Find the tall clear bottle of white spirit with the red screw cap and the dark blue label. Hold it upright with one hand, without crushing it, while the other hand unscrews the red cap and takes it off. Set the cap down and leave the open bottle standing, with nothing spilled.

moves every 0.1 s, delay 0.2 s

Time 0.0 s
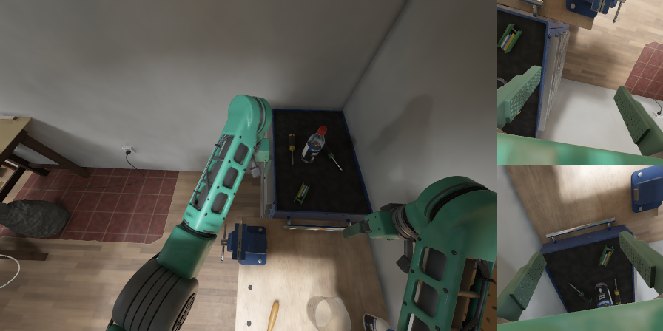C560 R580630276500600500400500505104e557603191 L500635329500600500400500504104e462593245

hold
R493500505500502500500 L492503505502504503500
R482501514500505500500 L481507513506511507500
R470503524500510500500 L464512524509520514500
R462505531500514500500 L451513533512528520500
R458510534500516500500 L443511538512533525500
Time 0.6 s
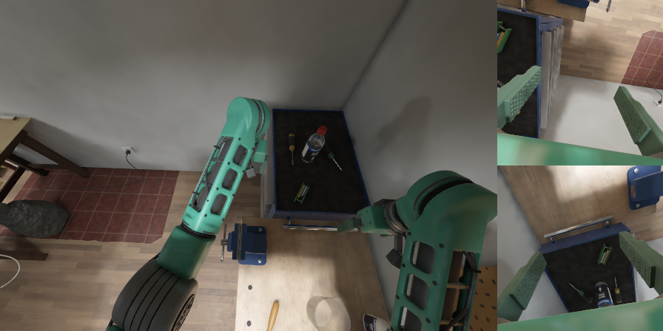C560 R573630281500600500401500512104e558603195 L493638334491599508402490519104e461595244

R458516533500517500500e496508527 L442506538510535528500
R463518529500515501500e495506522 L445500536507535531500
R471516523501511501500e495505517 L448495534505535534500e492508490
R483510514501506500500e497505510 L453491531503534535500e492508490
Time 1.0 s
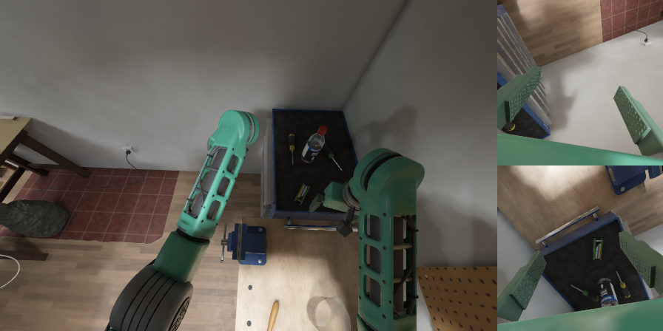C560 R557636294500600499406501534104e556606206 L470641349464588532433452556104e458600242

R493504506e499502504 L457488529500533536500
L462485527498531538500
R500500500 L468481525497530540500
L473480523495529542500
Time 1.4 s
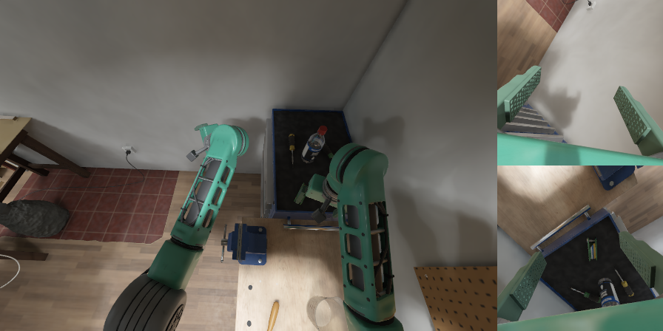C560 R552638298501600500408501539104e555607209 L452636361446564554494433574104e455603238

L477479520493528543500
L484479518492526544500
L490479516491524546500
L496482514490523547500
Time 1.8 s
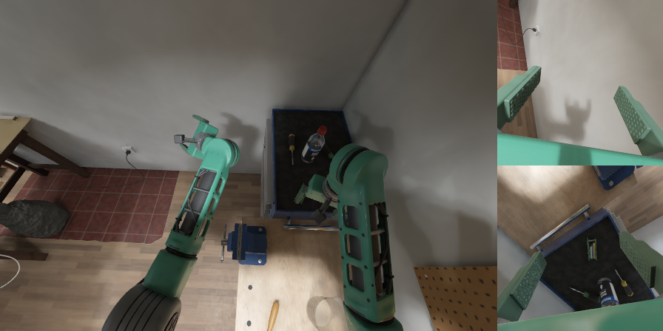C560 R552639298500600500408500539104e555607208 L442628370441536573559457569104e451607233

L501484512490522548500
L507488508490520548500
L512491506490518548500
L516494505490518550500
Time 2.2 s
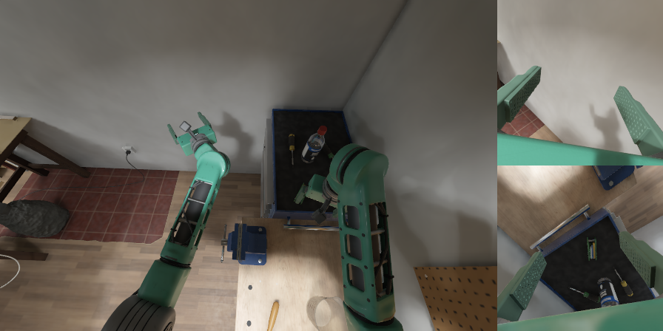C560 R552639298500600500408500539104e555607208 L442621374451510587586518547104e448610229

L519499502491517550500
L522505499491517551500
L525510497491516551500
L526515495493515551500
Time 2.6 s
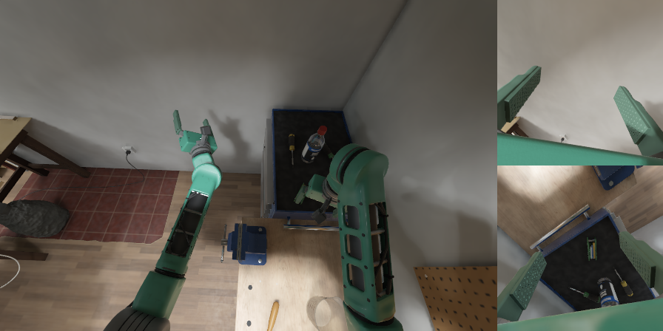C560 R552639297500600500408500539104e555607208 L450621375473495596558578521104e446613223

L528521491493516552500
L527528488494516551500
R500500500 L527530485495517550500
L523531485496515543500
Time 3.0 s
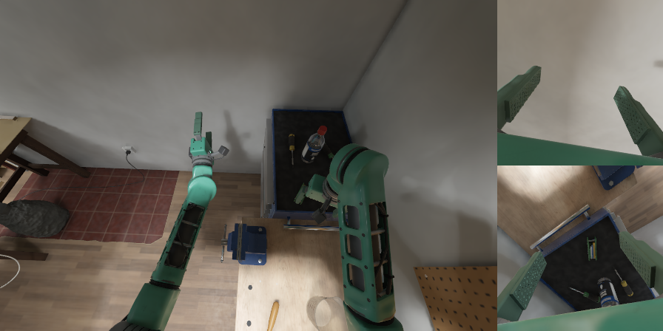C560 R552639297500600500408500539104e555607208 L461629372500494600492599506104e443617217

L516525487497511532500
L511520490498508524500
L510517491499508521500
L510519489499509521500
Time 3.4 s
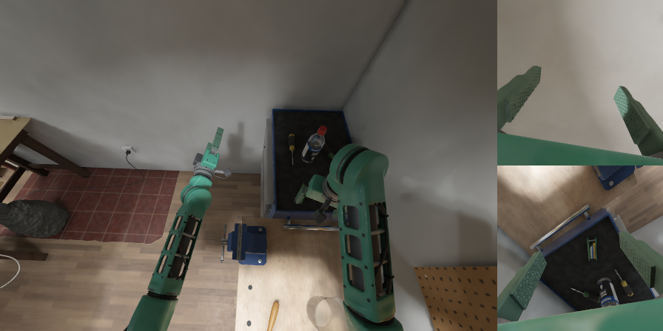C560 R552639298500600500408500539104e555607209 L468640367517504598445583507104e442625212

L512528483498512529500
L514542475498517539500
L513553467497521545500
L511555464498523546500
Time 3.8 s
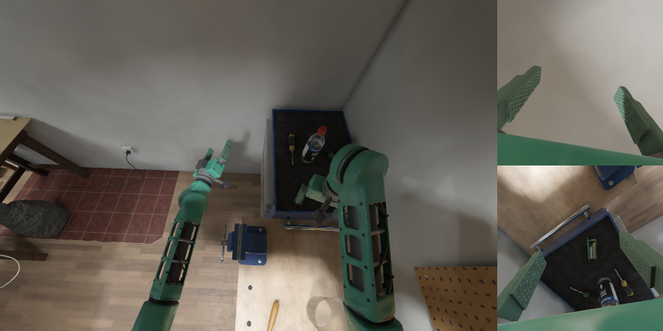C560 R552639298500600500408500539104e555607208 L473652360530516594418554517104e440633207

L507549467498521540500
L503539473499517530500
L500520485499510516500
L500509494499504506500
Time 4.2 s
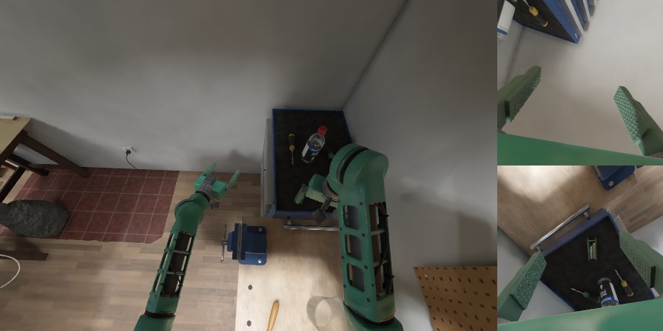C560 R552639298500600500408500539104e555607209 L476671347541538583409505542104e439635201

hold
L500500500500500500500
hold
hold
B501500498
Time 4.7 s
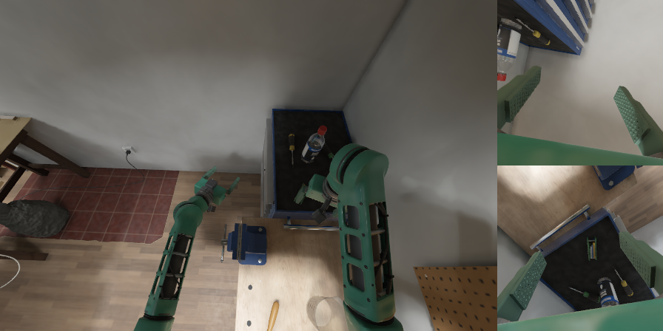C560 R552639298500600500408500539104e555607209 L476673345542541581411500545104e439635200

B506499489
L500500501 B514498475
B524496459
B531495445
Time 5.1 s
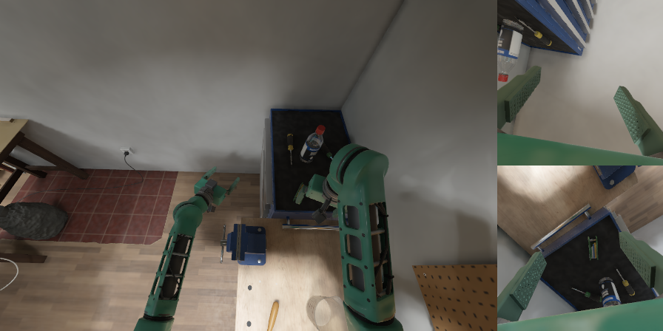C560 R557639290500600500409500541104e558607202 L481674339543541580412500547104e442635196

B537493434
B540492429
B541492427
B540492428
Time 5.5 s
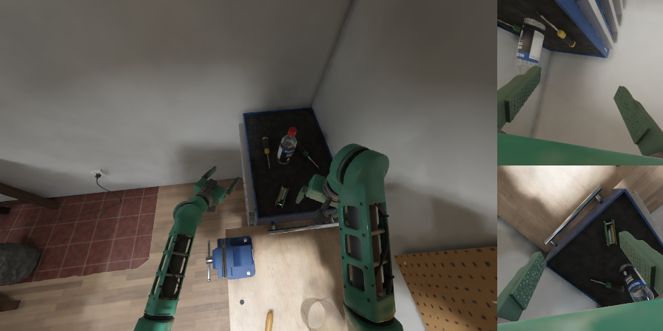C560 R560634296500600500410500543104e559603207 L486669347545541580413500549104e442630204

B537493433
B531495445
B524496457
B515497472
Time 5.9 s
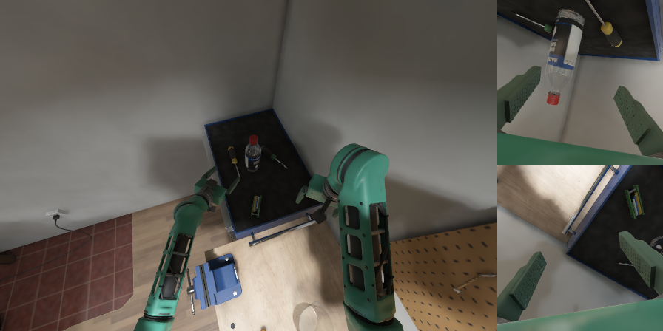C561 R557642293500600500409500542104e557610203 L483677343545541580413500549104e441638200

B506499488
hold
hold
hold
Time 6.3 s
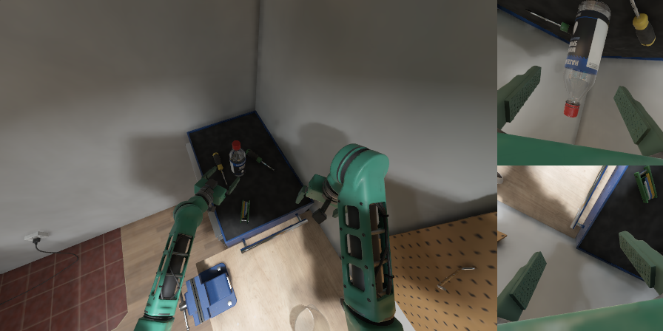C560 R554639293500600500407500538104e558607204 L477673340541541582410500544104e442635195

hold
hold
L504505509
L508511519
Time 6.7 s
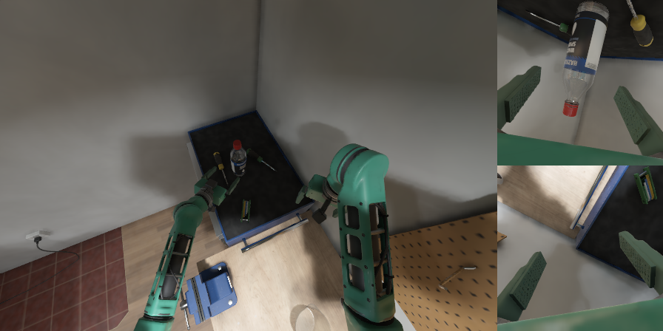C561 R553640290500600500408500539104e556608201 L477675337542541581411500545104e440636193

L513516530
L515519536
L517521539
L518521539500499500500
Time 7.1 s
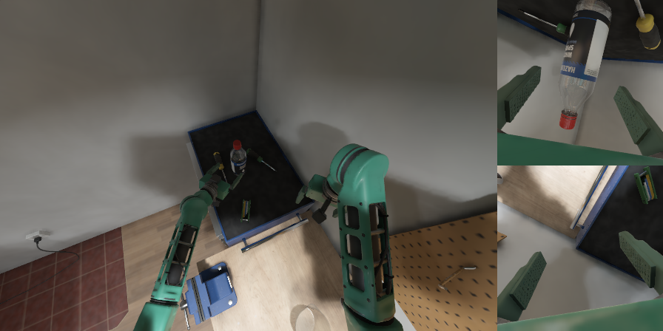C561 R553640290500600500408500539104e556608201 L481681348542541581411500546104e442634205

L517519536
L516517531
L512513526
L509510519
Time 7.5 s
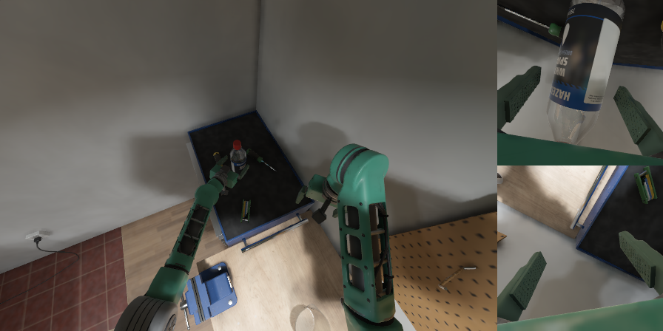C561 R553640290501600500408500539104e556608201 L488689363541540582411500545104e446626225

L505506509
L502503503
hold
hold
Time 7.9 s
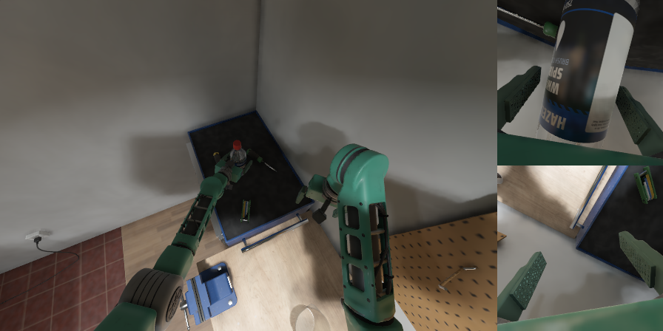C561 R553640290500600500408500539104e556608201 L491691368541540582411500545104e449620235

hold
L500500500500500500460
L500500500500500500460
L500500500500500500460
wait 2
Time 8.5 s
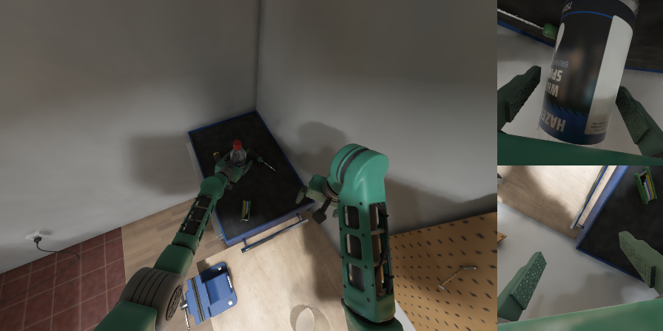C561 R553640290500600500408500539104e556608201 L491691368541541582411500545104e449620235

L500500500500500500466
hold
hold
hold
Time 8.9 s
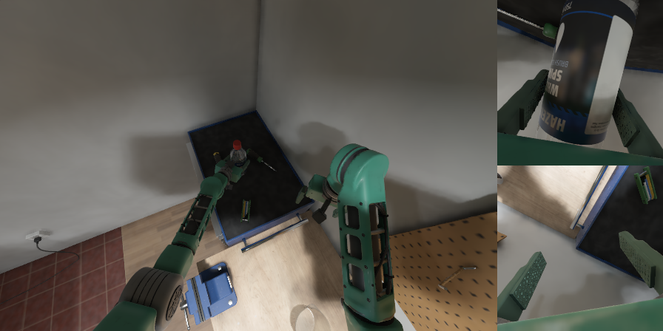C561 R553640290500600500408500539104e556608201 L491691368541541582411500545075e449620235

hold
hold
hold
L500500499500500500493
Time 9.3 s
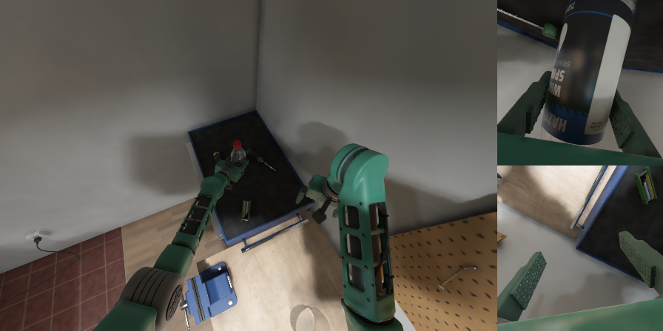C561 R553640290500600500408500539104e556608201 L491691368541541582411500545068e449620235

hold
hold
hold
hold
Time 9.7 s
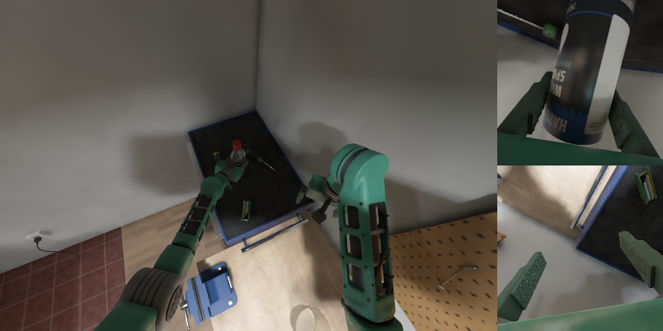C561 R553640290500600500408500539104e556608201 L491691368541541582411500545067e449620235

hold
L500496500
L500488500500500500506
L500481501
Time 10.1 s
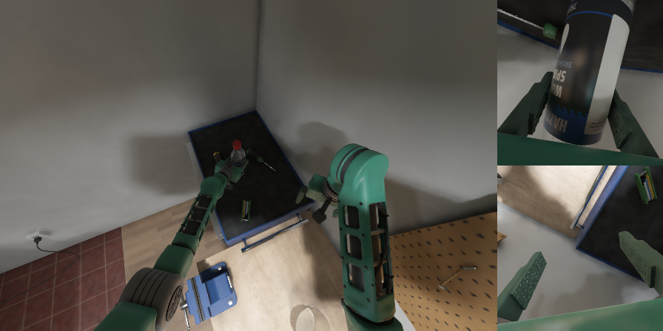C561 R553640290500600500408500539104e556608201 L491691367541541582411500545066e448620234

L500477503
L500483501
hold
L500496500
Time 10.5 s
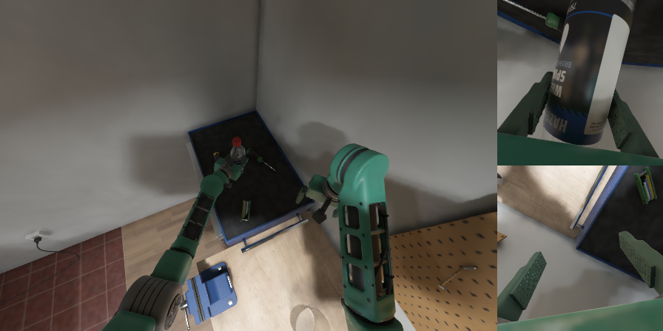C561 R553640290500600500408500539104e556608201 L491685368541541582411500545066e448623230

hold
hold
hold
hold
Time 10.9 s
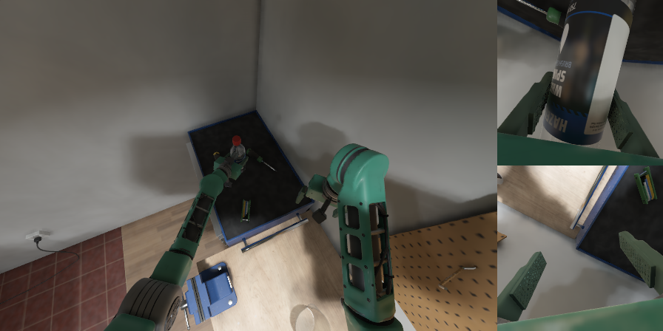C561 R553640290500600500408500539104e556608201 L491684368541541582411500545066e448624230

R500500500500500500460 L508499492500503500500
R500500500500500500460 L516499482500506500500
R500500500500500500460 L526500470500509500500
L531499464501510500500
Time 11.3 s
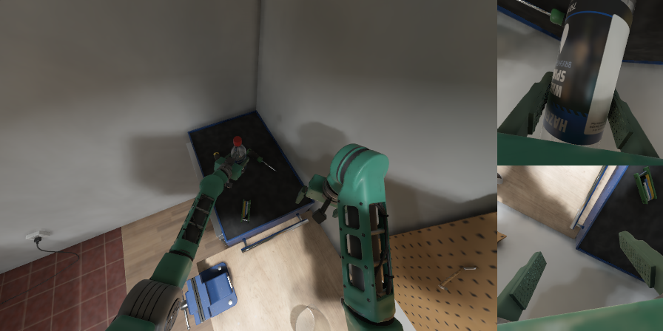C561 R553640290500600500408500539104e556608201 L494684364544541580412500548066e448625227

L536499460501512500500
R499500501500500500460 L538499458501513500500
R491500509500500500465 L537499458500513500500
R482500519500499500500 L538499457500513500500
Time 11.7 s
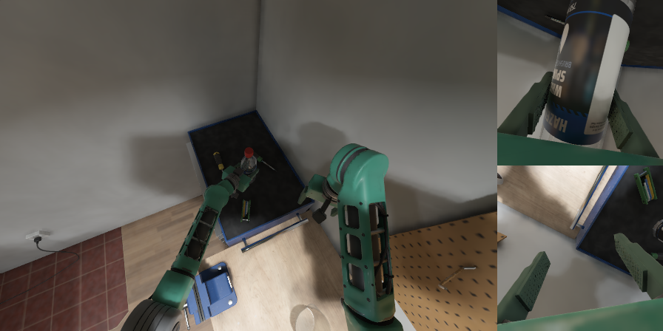C561 R553640290500600500408500539082e556608201 L507684348556541572421500561066e447631216

R472500528 L537499457500513499500
R467500534500498500500 L537499457500513499500
R464500536 L535499459501513500500
R465500536501498501500 L533498462501512500500
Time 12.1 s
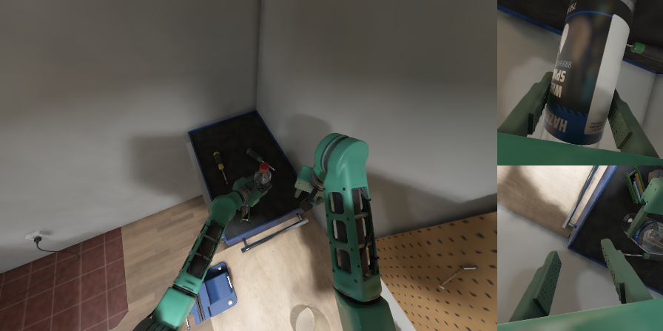C561 R543640300501600499407501537055e553607211 L522684330568541561433500574066e447634206

R472500529 L526499470500509500500
R479501521501499500500 L519500478500507499500
R489500511 L511498489500504499500
R496500504
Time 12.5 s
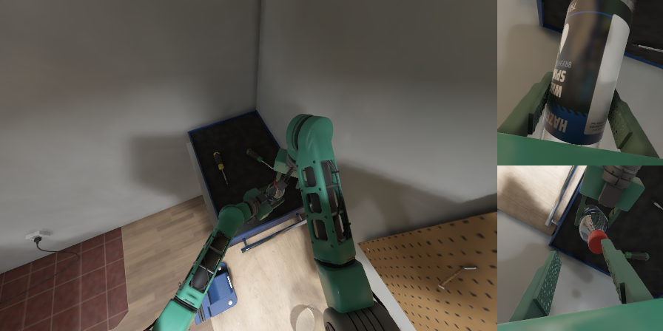C561 R531640312500600499407501536055e548604223 L534684317576541551444500583066e447635202

R500500501 L501499499
L500500500
hold
R500505500
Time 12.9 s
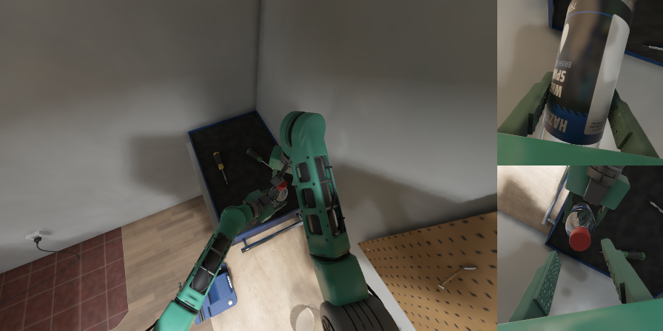C561 R530640313500600500406500535055e547604224 L535684316576541550445500584066e447635202

R500515500500501501500
R500522500500502501500
R501523500
R500519501
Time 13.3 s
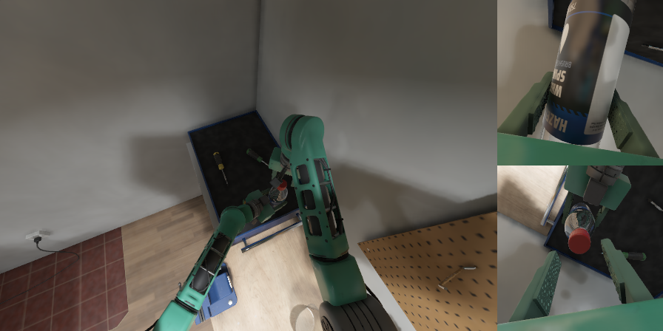C561 R530646313500600500407500537055e548607223 L535684316576541550445500584066e447635202

R500518500
R500513501
R500507500
hold
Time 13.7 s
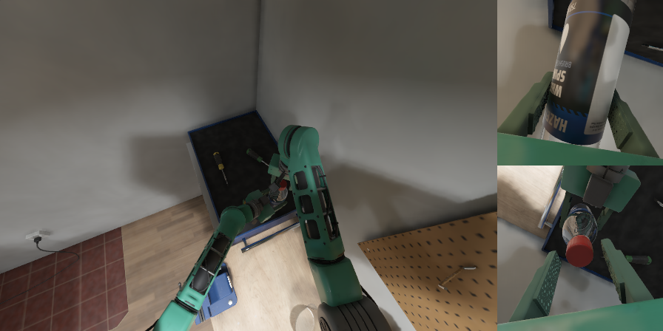C561 R530653313499600500407500537055e548610223 L535684316576541550445500584066e447635202

hold
R500500500
R500500500500500500468
hold
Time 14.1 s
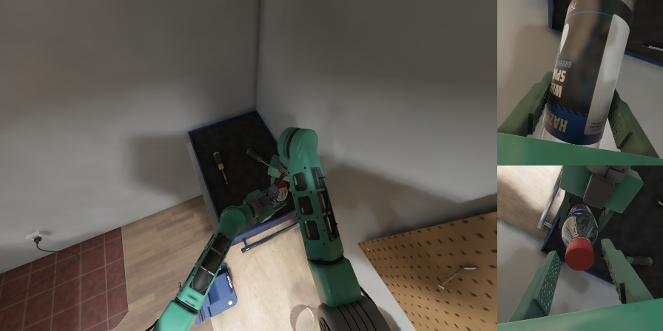C561 R530653313499600500407500537055e548611222 L535684316576541550445500584066e447635202

hold
hold
hold
hold
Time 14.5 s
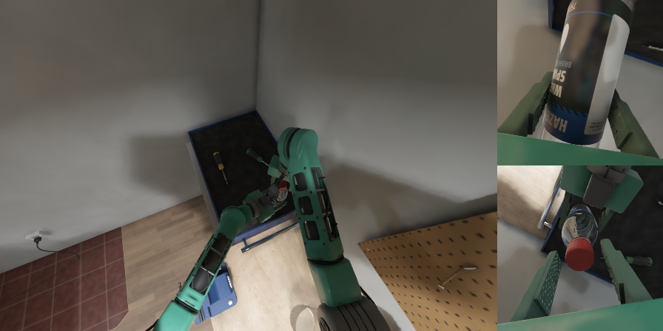C561 R530653313499600500407500537047e548611222 L535684316576541550445500584066e447635202

hold
hold
hold
hold
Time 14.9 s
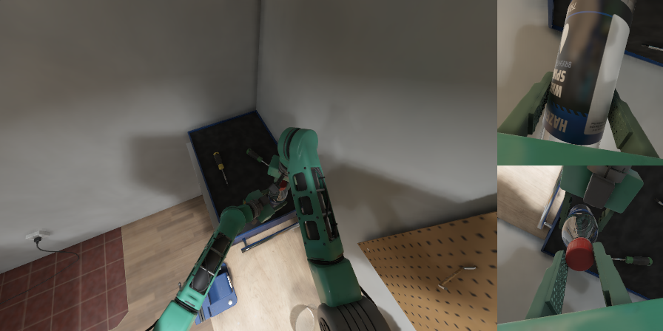C561 R530653313499600500407500537034e548611222 L535684316576541550445500584066e447635202

hold
hold
R500500501500498500500
R500500501500489500500e500495499 Le500500499
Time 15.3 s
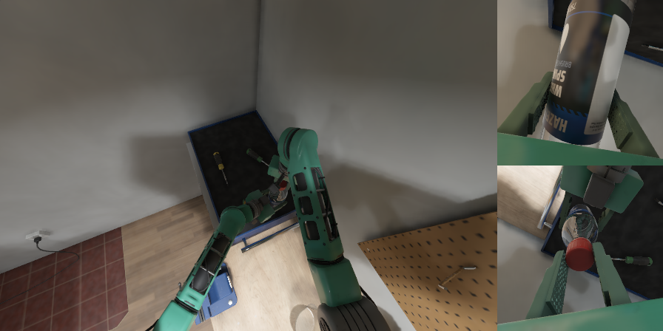C561 R530653313499600500407500537033e548611222 L535684316576541550445500584066e447635202

R500500500500477500500
R500500500501460500500 L501499499500503500500
R500500500500448500500
R500499501500443499500
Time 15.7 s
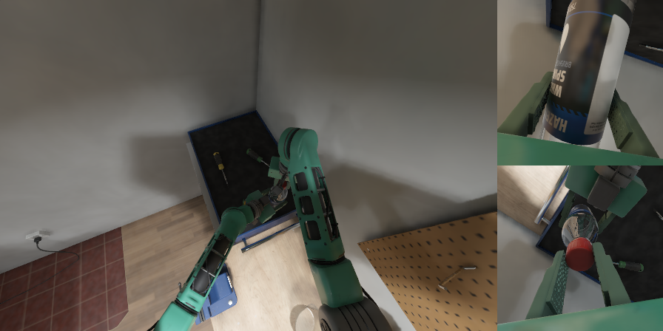C561 R530654313499600500401499510033e548609222 L534684316575541552443500582066e447635201

R500499501501443500500
R500500500501445500500
R500500500501445500500e500491497 Le500501500
R500499500501444500500
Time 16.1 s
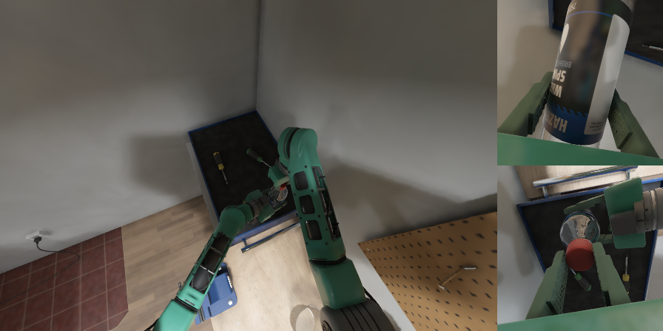C561 R530653313499600500423499436033e548607222 L535684316577541549446500584066e447635202

R500500500501444500500
R500500501501444500500
R500500501500445500500 L500499500
R500499501501446500500
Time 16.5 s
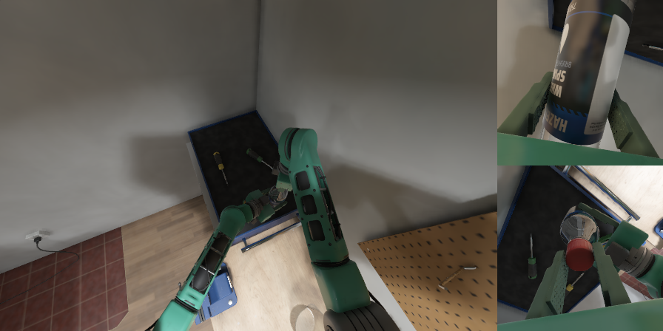C561 R530653313499600500492500400033e548603221 L535684316577541550446500584066e447635202

R500499501501444500500
R500500500501444500500e500490498 Le499500499
R500500501501445500500
R500500500501445500500
